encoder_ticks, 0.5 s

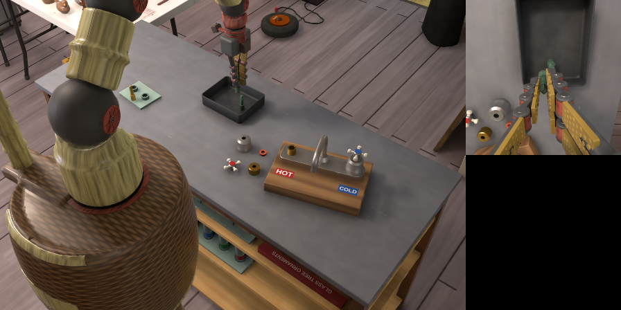R joints -9 47 31 63 -1 39 107, 708 111 142, -1 -1 -100, 99 -11 0, 9. Torso joints 431. Base. Camera -399 -636 1178, 57 40 -72, 54 -84 -4
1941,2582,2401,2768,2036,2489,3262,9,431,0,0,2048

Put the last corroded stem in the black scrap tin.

1905,2725,2370,2655,2050,2484,3131,0,431,0,0,2048
